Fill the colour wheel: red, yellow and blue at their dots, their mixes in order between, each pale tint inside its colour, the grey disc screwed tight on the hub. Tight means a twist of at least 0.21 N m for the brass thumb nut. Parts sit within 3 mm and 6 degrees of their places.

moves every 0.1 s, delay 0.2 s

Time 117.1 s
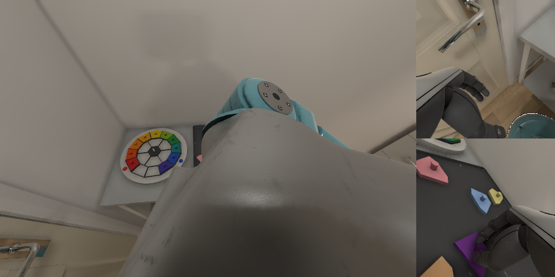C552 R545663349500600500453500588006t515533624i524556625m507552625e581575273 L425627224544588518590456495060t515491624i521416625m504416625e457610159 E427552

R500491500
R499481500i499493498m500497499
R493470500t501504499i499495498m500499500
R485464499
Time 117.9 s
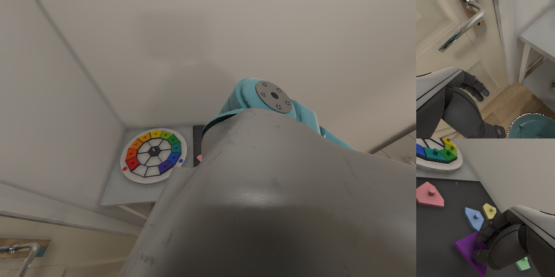C552 R535647348500600500453500588004t515535624i524557625m506550624e582572270 L425627224544588517590456495060t515491624i521416625m504416625e457610160 E427552

R436499500t501508498i498493498
R435500498500502501500e468541523
R435500496500502501500t501509498m500498500e476529537
R436499493500502500500i498492498e478523546
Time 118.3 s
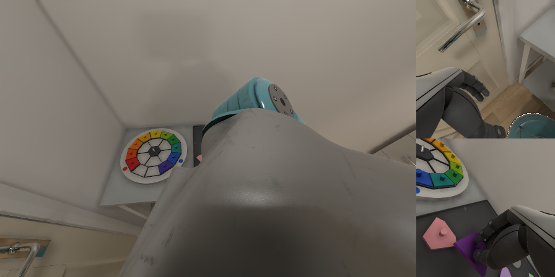C552 R505645348500600500456500590004t515535624i524557625m506551624e568594276 L425627224544588517590456495060t515491624i521416625m504416625e457610159 E427552

R437499489500502500500e473521549
R438500485500502500500e462525536
R439500481500502500500e454525527
R439499478500502500500e448523517
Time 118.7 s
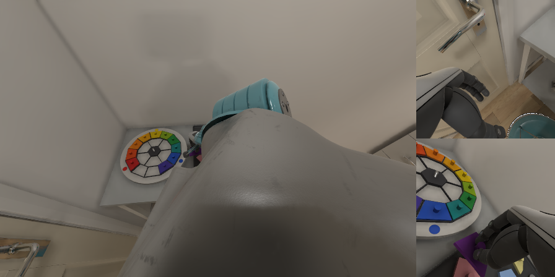C552 R481645345500600500459500591003t515535624i524557626m506550625e560601290 L425627224544588517590456495060t515491624i521416625m504416625e457610159 E427552

R441499476499502500500e445520511
R441500473499502501500e445515509
R442502472500502501500e446510512
R444504473e447506508
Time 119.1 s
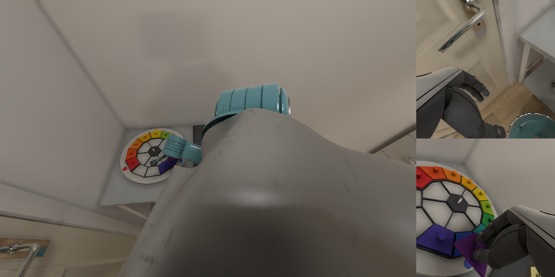C552 R456644336500600500462500593003t515535624i524556626m506550625e539611298 L425627224544588517590456495060t515491624i521416625m504416625e457610159 E427552

R453511478500501500500e455502507
R463518484e467499504
R479522492e483499501
R492521496499500501500t500509497i499491497m500499500e496499503
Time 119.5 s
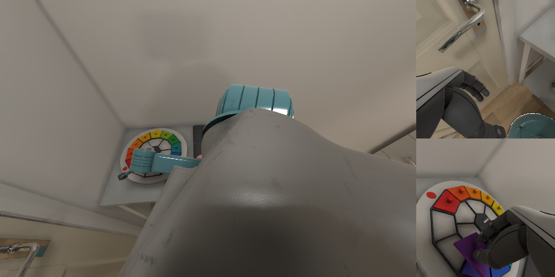C552 R434648326500600501464499593003t515535624i524556626m506550625e517614302 L425627224544588517590456495060t515491624i521416625m504416625e457610159 E427552

R500513499e502499505
Rt500508498i499492497m501500500
R501501500t501506498i498494497
R500500500
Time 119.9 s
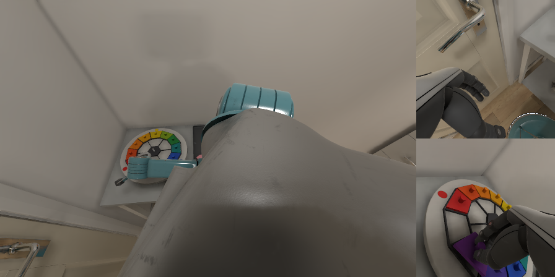C552 R430655324500600500465500594003t514535624i525556626m506551625e513613304 L425627224544588518590456495060t515491624i521416625m504416625e457610159 E427552

R500501500500501500500
R501503501500506500500t502507498
R501506502500511500500e492500497
R501507501500509500500e493499503
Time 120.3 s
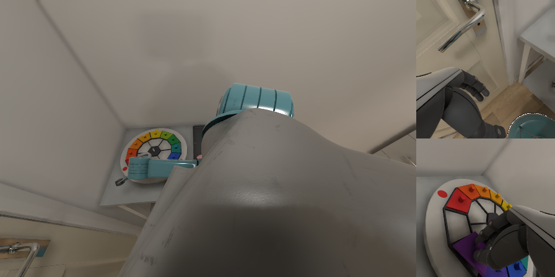C552 R430655324500600500466500594004t515535624i524556625m507551625e513613304 L425627224544588518590456495060t515491624i521416625m504416625e457610159 E427552

R500507501e497499507
R501506501
R500505500
hold
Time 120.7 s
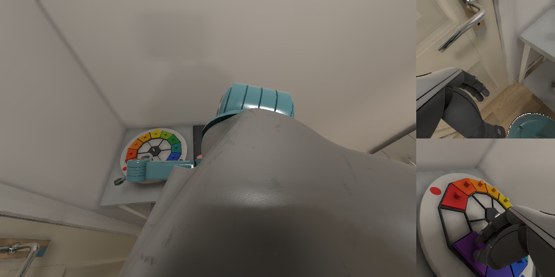C552 R431658325500600500476500597004t515534624i524556625m507551625e511613304 L425627224544588517590456495060t515491624i521416625m504416625e457610159 E427552

hold
R500501500
hold
Rt502505499i499495499
Rt501502500i500498500
Rt500499500i500501500m500501500
Rt500499500i500502500m500502500
Rt500498500i500503500m500503500
